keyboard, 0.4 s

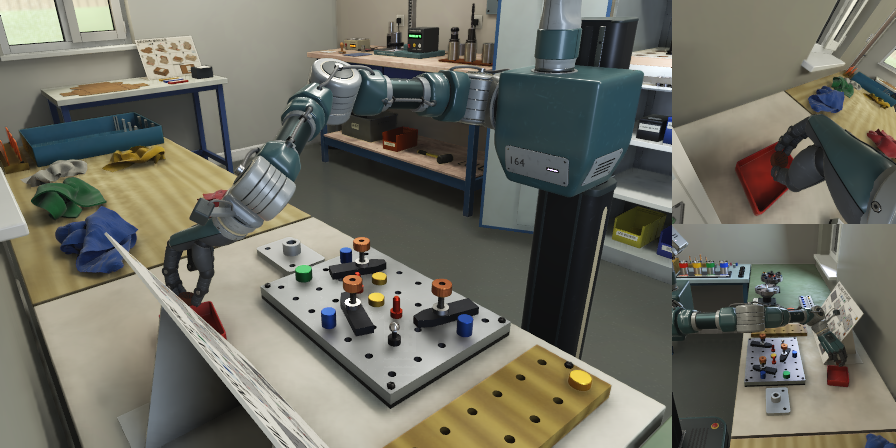R -251 420 685, -21 96 -16, -87 -11 49, 21, tips 15 27 125, 23 62 126, 7 64 126, -11 43 56, -22 42 51. Base. Camera 484, -2 41 91, 100 4 0

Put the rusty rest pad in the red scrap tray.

> f8 x15
